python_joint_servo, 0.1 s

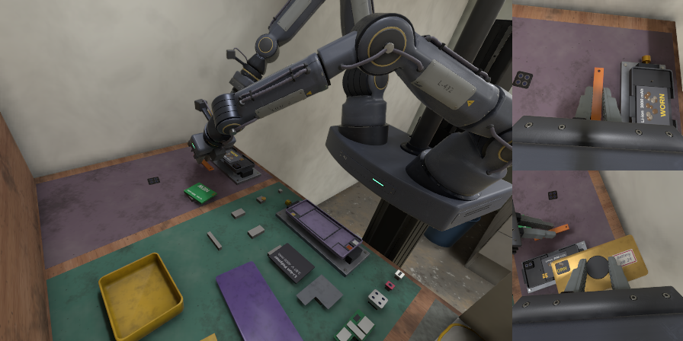R joints -6 18 -27 118 20 7 137, 490 -330 140, 56 0 -83, 0 -100 0, 32. L joints -34 78 -18 54 42 40 105, 601 -206 45, 14 -57 -81, -97 -25 1, 14. Torso joints 511. Base. Camera 736 410 423, -38 -75 -55, -91 40 9
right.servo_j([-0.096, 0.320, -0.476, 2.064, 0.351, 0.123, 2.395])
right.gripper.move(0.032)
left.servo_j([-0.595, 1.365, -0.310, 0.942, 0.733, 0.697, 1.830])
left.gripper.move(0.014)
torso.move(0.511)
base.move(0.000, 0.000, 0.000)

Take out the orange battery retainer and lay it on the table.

right.gripper.move(0.000)
left.servo_j([-0.575, 1.402, -0.292, 0.931, 0.742, 0.666, 1.801])
left.gripper.move(0.000)
